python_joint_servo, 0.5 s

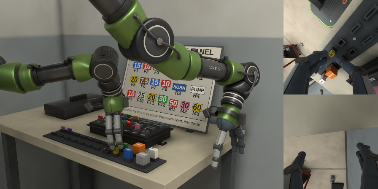R joints 18 38 40 -12 -116 -19, 569 -399 5, 0 0 -100, 100 0 0, 126, tips 0 -75 146, 12 74 147, -12 74 147. L joints -55 11 90 -28 -94 -91, 372 -156 43, -12 -21 -97, 80 55 -22, 16, tips 0 17 145, 12 -16 147, -12 -16 146. Torso joints 753. Base. Camera -225 -773 376, 73 64 -22, 66 -75 -1
right.servo_j([0.308, 0.656, 0.698, -0.218, -2.019, -0.335])
right.gripper.move(0.126)
right.move_thumb(0.000, -0.075, 0.146)
right.move_index(0.012, 0.074, 0.147)
right.move_middle(-0.012, 0.074, 0.147)
left.servo_j([-0.957, 0.185, 1.563, -0.481, -1.641, -1.594])
left.gripper.move(0.016)
left.move_thumb(0.000, 0.017, 0.145)
left.move_index(0.012, -0.016, 0.147)
left.move_middle(-0.012, -0.016, 0.146)
torso.move(0.753)
base.move(0.000, 0.000, 0.000)

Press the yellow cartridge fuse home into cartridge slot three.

left.servo_j([-0.957, 0.185, 1.539, -0.481, -1.619, -1.583])
left.gripper.move(0.015)
left.move_thumb(0.000, 0.015, 0.145)
left.move_index(0.012, -0.014, 0.147)
left.move_middle(-0.012, -0.014, 0.146)
